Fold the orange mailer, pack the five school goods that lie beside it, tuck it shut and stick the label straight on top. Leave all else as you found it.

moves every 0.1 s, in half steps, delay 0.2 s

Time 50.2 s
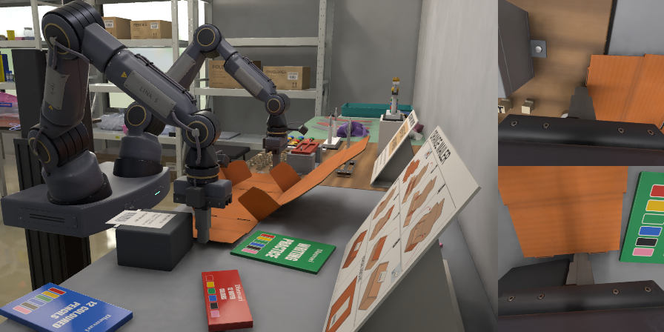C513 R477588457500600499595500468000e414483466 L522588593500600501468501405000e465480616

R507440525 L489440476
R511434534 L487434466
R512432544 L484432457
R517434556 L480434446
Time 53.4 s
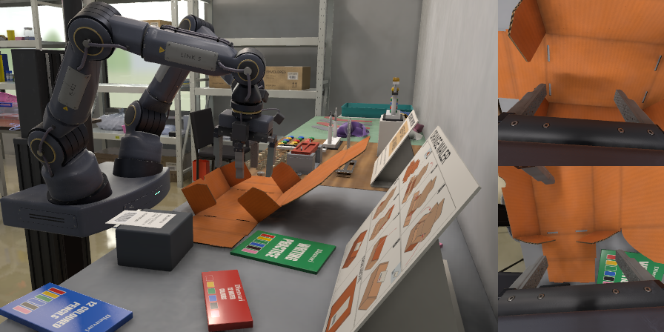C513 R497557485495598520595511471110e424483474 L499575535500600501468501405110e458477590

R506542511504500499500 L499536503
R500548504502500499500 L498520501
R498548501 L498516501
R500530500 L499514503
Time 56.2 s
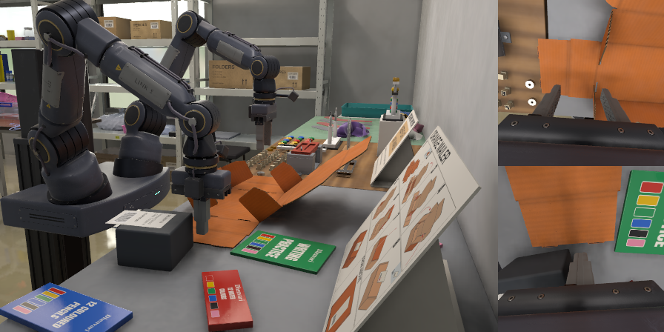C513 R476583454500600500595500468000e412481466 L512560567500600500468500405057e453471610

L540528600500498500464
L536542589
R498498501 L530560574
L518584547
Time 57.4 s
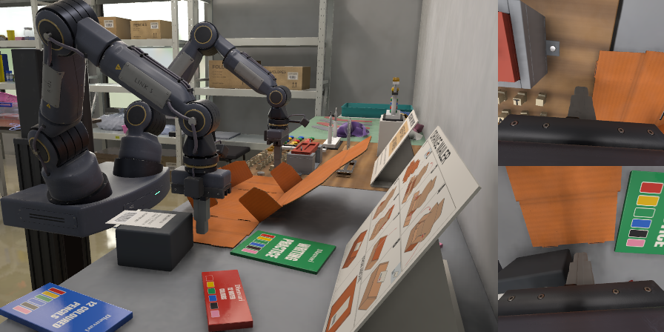C513 R476583454500600500595500468000e411481466 L524583596500600500469500405000e463479618

R498528501 L498528494
R497512503 L496512501
hold
hold
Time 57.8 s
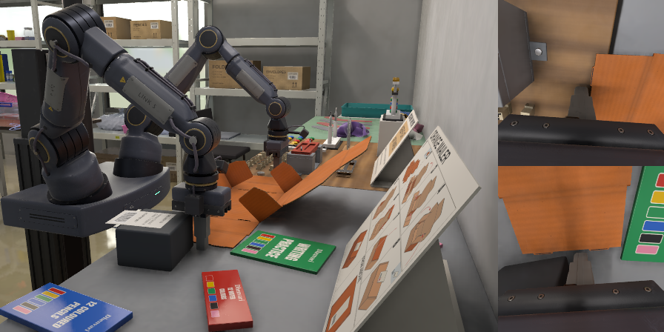C513 R476591453500600500595500468000e415484464 L523591594500600500468501405000e467482616

R501502508 L495502493e503504503
R503500514 L493502488
R505500519 L492502484
R503500514 L492502484
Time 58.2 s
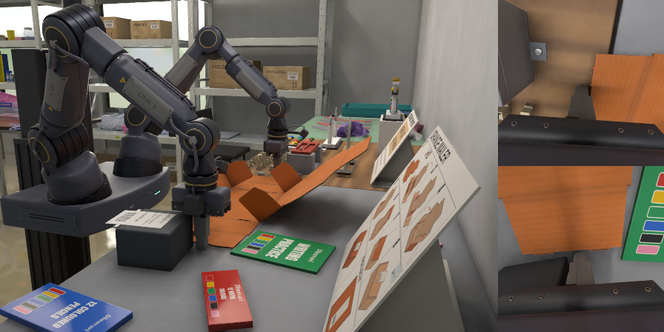C513 R476591454500600500595500468000e415484464 L523591594501600501468501405000e467482616

R501500508
hold
hold
R501494508 L493496488
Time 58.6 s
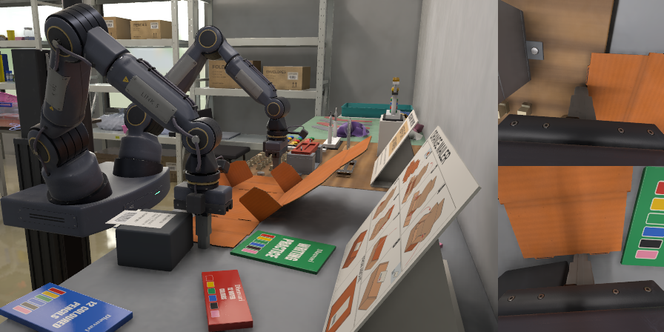C513 R477591455499600499595500468000e416484465 L523591593501600502468502405000e467482615

R501486508 L493488488
R502476510 L494476489
R502468512 L496468489
R504458516 L494458485
R506452517 L494452483
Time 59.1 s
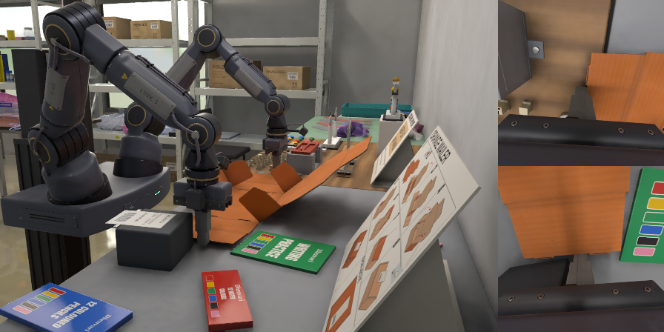C513 R476588455499600499595501468000e415483466 L522588592501600502468502405000e466481616

R508444522 L492444478
R509438529 L489438470
R513432540 L485432461
R516430549 L482430451
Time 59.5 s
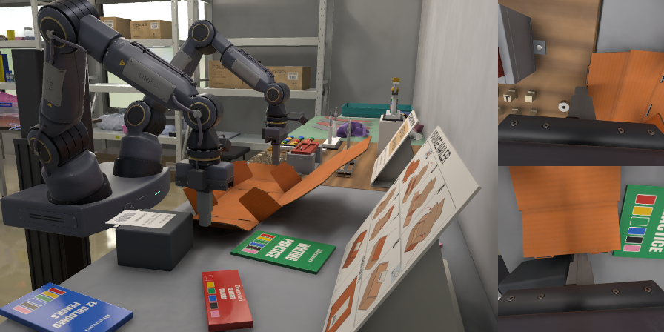C513 R478578458499600500595500468000e411480468 L521578589500600501468501405000e462478616

R518432559 L478432440
R521438567 L477438432
R523446573 L474446426
R519460568 L475460433
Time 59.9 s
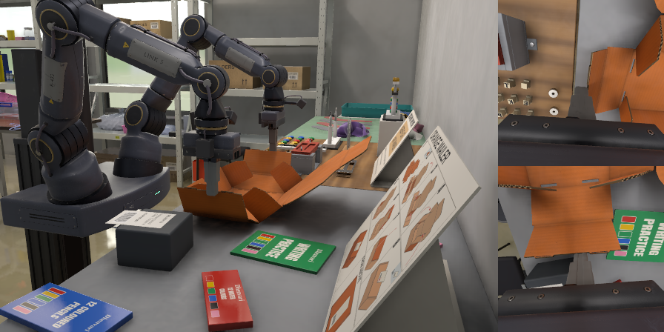C513 R481564468500600500595500468000e409476472 L518565579501600501468501405000e456474615

R512476544 L483476455
R504490518 L491490482
hold
hold
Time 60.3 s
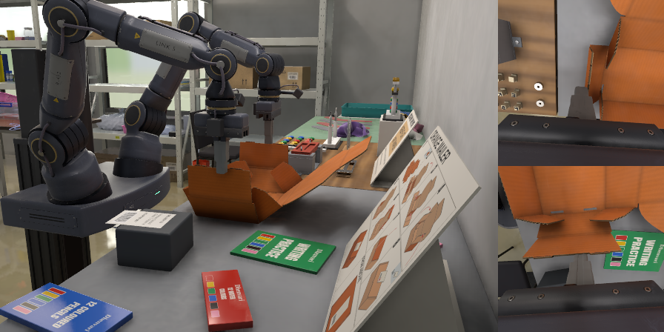C513 R485557479500600500595500468000e410474477 L514558568500600501468501405000e454472611

R487520464 L510520537
R473542429 L523542573
R469556418 L526556582
R474560424 L524560576
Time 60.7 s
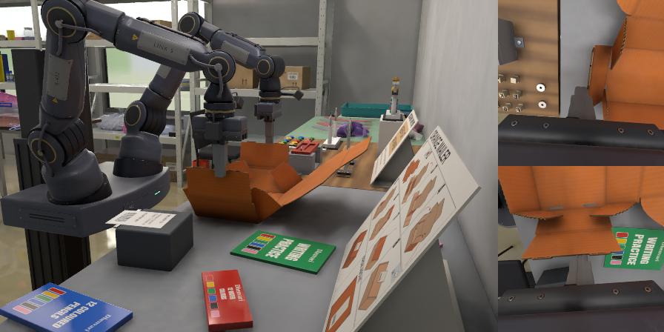C513 R483560475499600500595501468000e410474476 L516560573500600501468501405000e454472612

R474558431 L520556571
R475542434 L518542566
R485486461 L511486541
R494434489497500499540 L500434511499500498540
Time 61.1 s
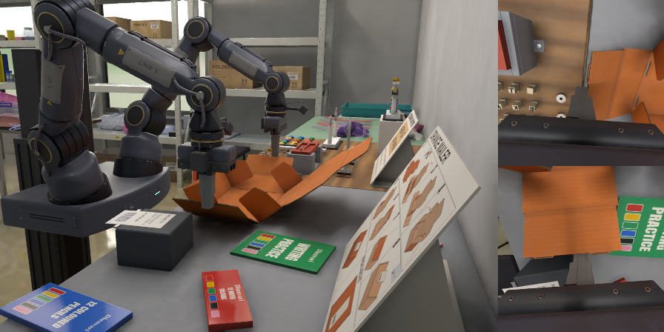C513 R478573459499600501595501468000e409477470 L521573589500600500468500405000e458475616

R502428516497500499540 L474424469499500498540
R510452533500500500540 L455444438500500500540
R517472540503500501540 L451470416503500501540
R521478544503500501540 L457486407501500502540
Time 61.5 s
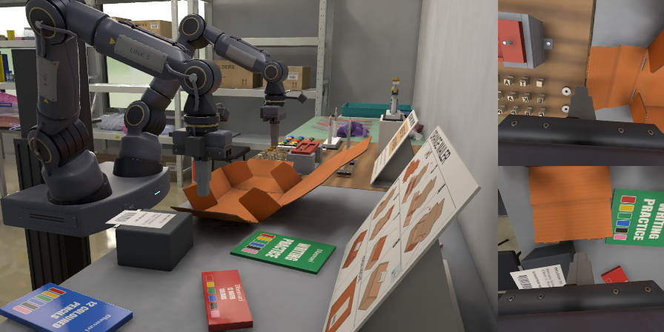C513 R477562458500600500595500468000e405475471 L519562588501600500468500405000e454473619

R522482543505500502540 L461494401500500500540
R526486541507500502540 L463498403500500500540
R531490542509500501540 L464498398500500500540
R533494541511500502540 L465500400500500500540
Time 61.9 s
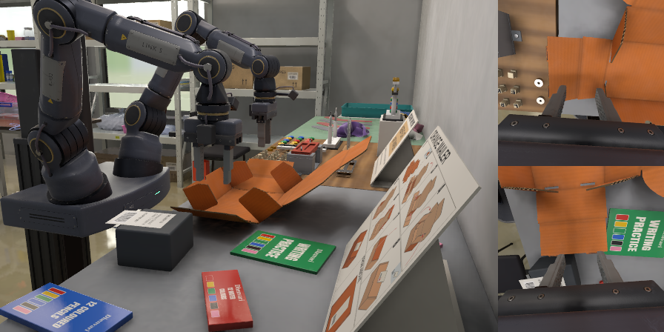C513 R482558466499600503595502468058e408475473 L510559568501600501468501405054e452471613

R534498541511500502530 L465500402498500501535
R534498541511498502500 L465504402
R534498539511498502500 L471524417
R534498541512500504500 L473550429
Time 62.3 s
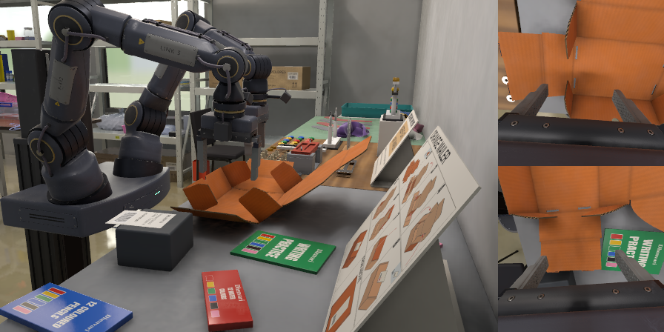C513 R489557475497599510595506469110e414478473 L503559547500600501468501405110e454472602

R536498540510500503500 L486576463
R536498540510500503500 L495594487
R531506537511500502500 L499604503
R527518533510500503500 L499598503
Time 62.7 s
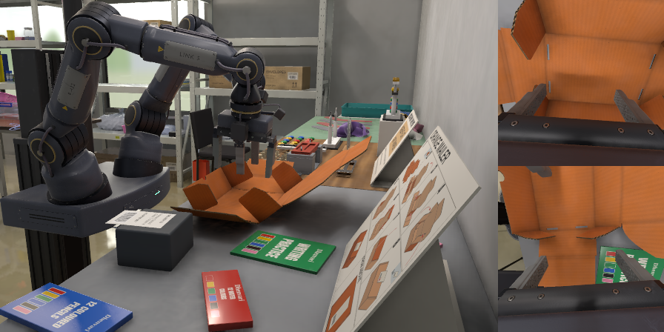C513 R497557483495598518595511470110e422482474 L499572535500600501468501405110e457476591

R517532522 L499572503499500498500
R506544511502500499500 L499538503
R499548503 L499520503
R498546501 L499516503
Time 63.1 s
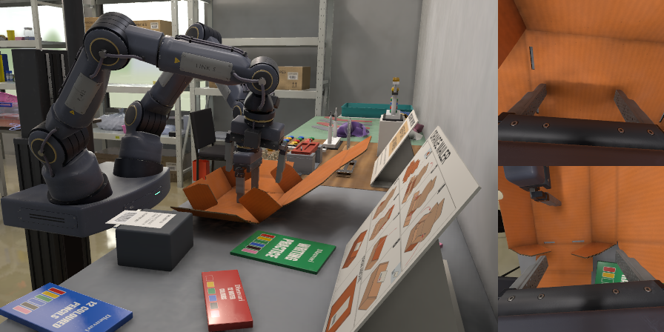C513 R502562488493597523595514471110e430487474 L499590535500600500468500405110e463482585

R498530501 L499514503
hold
hold
R501498502
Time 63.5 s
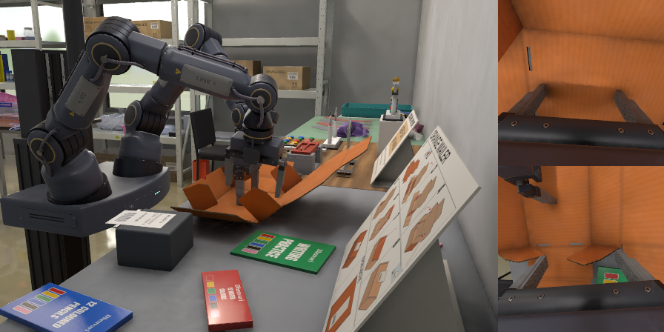C513 R502570488493597524595514471110e431490473 L499591535501600500468500405110e464483585

R496498501
R471494509501498504500
R445488514503498507500
R439488519
R443494519
R447500518
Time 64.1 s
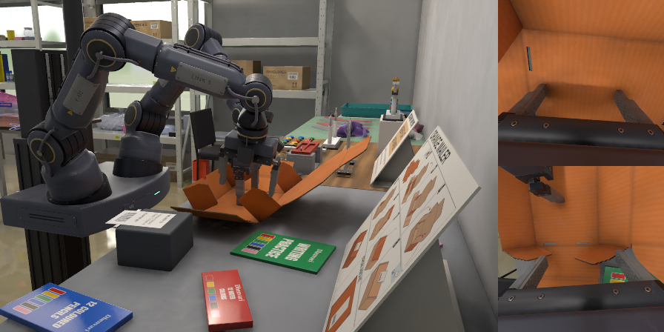C513 R497569490491597525595516472110e428487473 L499591535500600500468500405110e464483585

R454504515500500500496
R469508514497502493500
R485510510494504485476
R496508506494504483500
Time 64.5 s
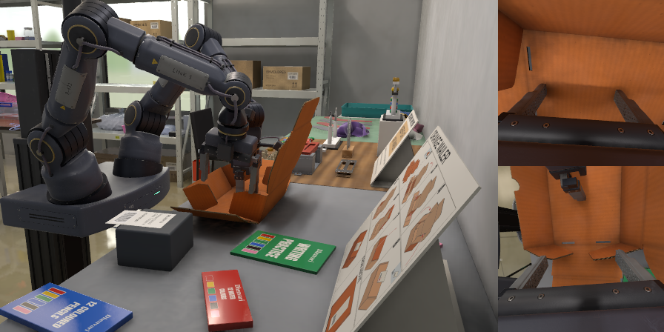C513 R486569493491596525595516472110e420481473 L499591535500600500468500405110e464483585

R503506501494502485469
R506508500496502489500
R506506500496502491500
R504504500
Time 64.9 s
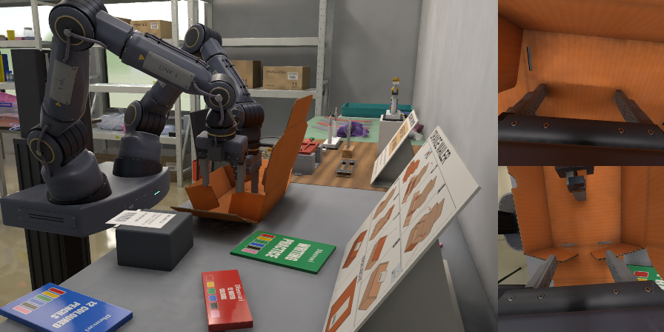C513 R485571494502598521595505469072e414478473 L499591535500600500468500405110e464483585

R501504502499500498500
R501504502
R501504502500500500494
hold
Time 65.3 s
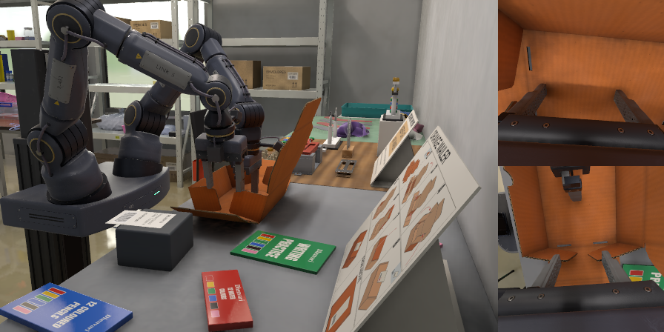C513 R486571494506598519595500468066e413477474 L499591535500600500468500405110e464483585

hold
hold
R499504503
hold
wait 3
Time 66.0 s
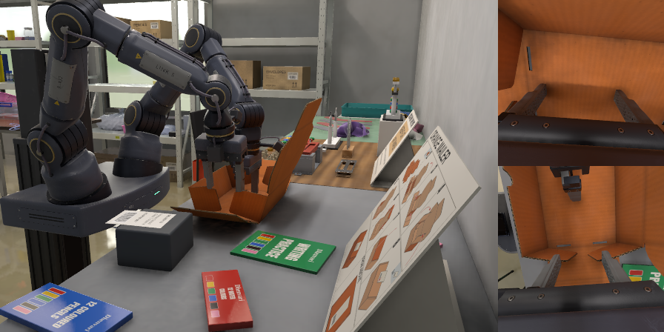C513 R486571494507598519595500468066e413477474 L499591535500600500468500405110e464483585

R499504503
R500506504 L499506503502500499460
L499470503
L500426504
L499394503
L500392504
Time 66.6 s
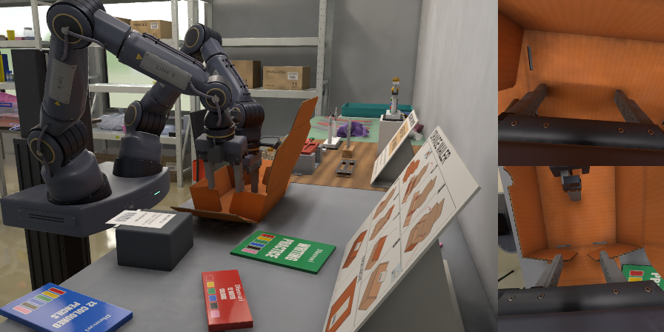C513 R486572494506598519595500468059e413477474 L499589535500600500468500405110e463482585

L504400518
L512416538
L521450567
L529482589
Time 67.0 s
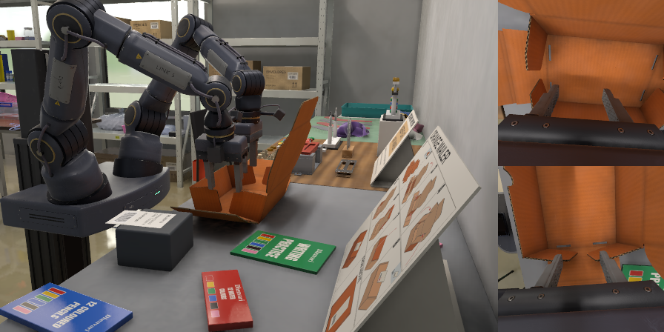C513 R486572494507598519595500468060e413477474 L500567536501600500468501405070e456475593

L535498604
L533502601
L532502603
L533502605
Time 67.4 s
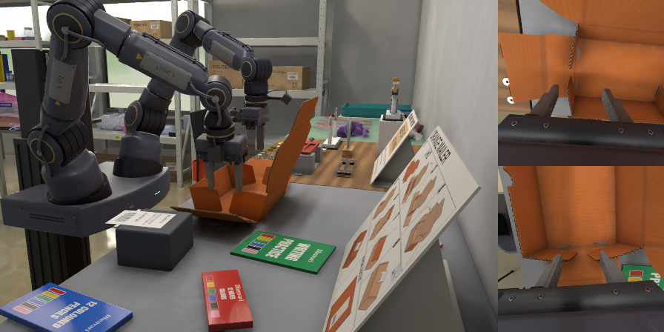C513 R486572494507598519595500468059e413477474 L506561553501600500468501405070e454472604

L534500603
L534500603
L532500603
L532502603
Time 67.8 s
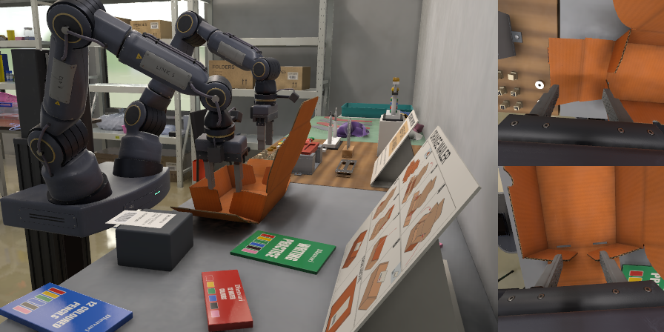C513 R486571494507598519595500468059e413477474 L513561575501600500468500405070e452471614

L532512597
L529528588
R499506503 L517560558
L507588523500500500500
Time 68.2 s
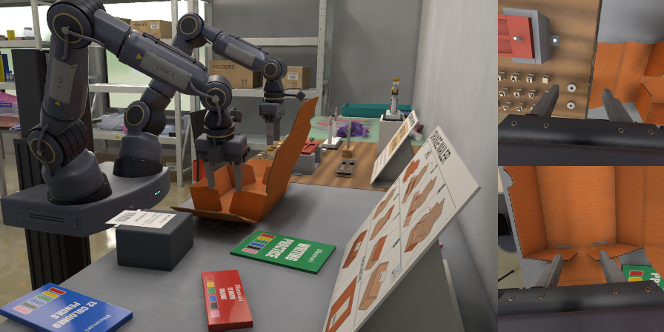C513 R486571494507598519595500468060e413477474 L520562596501600500468500405070e453472621

L501606504
L500598500
L498562501
L497520499
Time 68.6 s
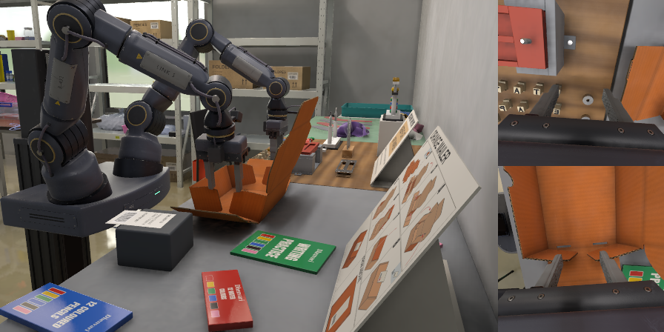C513 R486571494507598519595500468059e413477474 L523579603500600500468500405070e460477621

hold
hold
L498498501
hold
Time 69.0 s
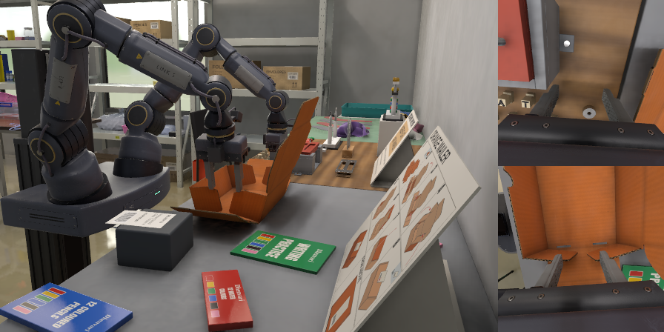C513 R486571494507598519595500468059e413477474 L523587603500600500468500405070e464480620

L496500495
L494504483
L492494478
L493470481
R499506503 L493450481
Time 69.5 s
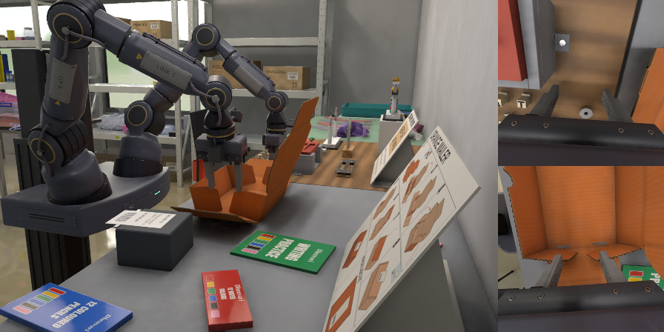C513 R486571494507598519595500468059e413477474 L522588601500600500468500405070e464480620

R500506506 L491440476
R501508508500500500489 L485432461
R501512508 L479424444
R500516504501500502479 L474426431
